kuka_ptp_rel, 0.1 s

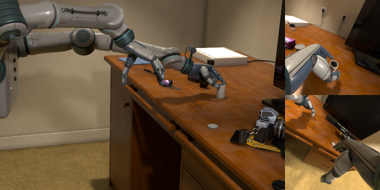R joints 154 44 42 109 85 66 -149, 552 -159 149, 0 0 -100, 100 7 0, 93, tips 15 -10 122, 21 103 119, 4 105 123, -13 105 119, -28 101 98. L joints 101 6 34 29 90 24 -66, 886 162 53, 66 -48 -57, -60 -80 -2, 25, tips 15 -17 122, 15 -78 123, 7 -35 85, -9 -32 76, -18 -32 67. Torso joints 580. Camera 414 -1581 525, 9 95 -28, 100 -9 3

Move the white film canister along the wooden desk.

L: PTP_REL {A1 -0.03, A2 0.07, A3 -1.11, A4 0.66, A5 -1.55, A6 -1.25, A7 4.08}
L: GRIP(24.8)
L: SET_little({little_x 0.0, little_y 0.4, little_z 1.2})
